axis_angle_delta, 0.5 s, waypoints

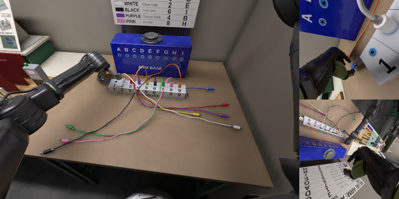R 634 -161 475, 80 -2 -60, -39 75 -54, 15, tips 15 26 124, 15 68 125, 6 44 74, -10 40 66, -21 39 60. L 720 174 27, 20 48 -85, -93 37 -1, 14, tips 15 -26 124, 15 -67 125, 7 -43 74, -9 -40 66, -21 -39 59. Base. Head -8 49. Camera 102 -11 504, 65 -9 -75, -14 -99 0

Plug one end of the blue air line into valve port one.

right position: -0.1 0.0 0.0; gripper: 1.4; thumb: 0.0 0.0 0.0; index: 0.0 -0.1 0.0; middle: 0.0 0.0 0.0; ring: 0.0 0.0 0.0; little: 0.0 0.0 0.0
left position: -0.1 -0.1 -1.9; rotation: 0.94 -0.33 0.01 8.7; gripper: 1.5; thumb: 0.0 0.0 0.0; index: 0.0 0.0 0.0; middle: 0.0 0.0 0.0; ring: 0.0 0.0 0.0; little: 0.0 0.0 -0.1
base: 0.0 0.0 0.0
